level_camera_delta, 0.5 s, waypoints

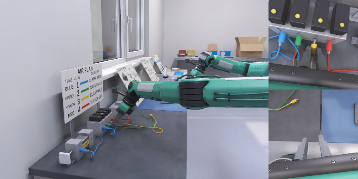R 326 269 1278, -50 86 3, 6 0 100, 28. L -100 386 1026, -54 83 13, 23 0 97, 13. Camera 430, 0 21 98, 100 1 0

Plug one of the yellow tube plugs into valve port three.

R500500500 L492499501500500500487
